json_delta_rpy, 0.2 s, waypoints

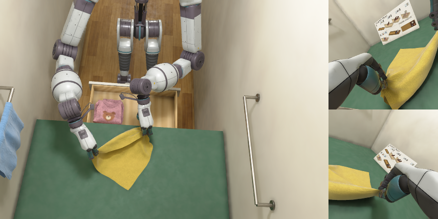R 741 -245 928, 24 11 -96, 88 40 27, 0, tips 22 49 154, 32 66 155, 6 63 153. L 610 11 889, 14 4 -99, -94 -31 -15, 0, tips 23 -51 152, 30 -70 153, 6 -65 154. Base. Camera 1246 -87 2385, -45 13 -88, 6 99 11

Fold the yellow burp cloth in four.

{"right": {"position": {"x": 5.1, "y": 2.5, "z": 8.1}, "thumb": {"thumb_x": 2.1, "thumb_y": 27.9, "thumb_z": -11.2}, "index": {"index_x": -3.0, "index_y": -19.0, "index_z": -8.2}, "middle": {"middle_x": 0.6, "middle_y": -6.4, "middle_z": -3.4}}, "left": {"position": {"x": 3.6, "y": 3.2, "z": 22.0}, "rotation": {"roll": 0.8, "pitch": -2.0, "yaw": -1.0}, "thumb": {"thumb_x": 0.9, "thumb_y": -20.5, "thumb_z": -8.7}, "index": {"index_x": -0.7, "index_y": 12.6, "index_z": -4.8}, "middle": {"middle_x": 0.7, "middle_y": 6.5, "middle_z": -3.1}}}
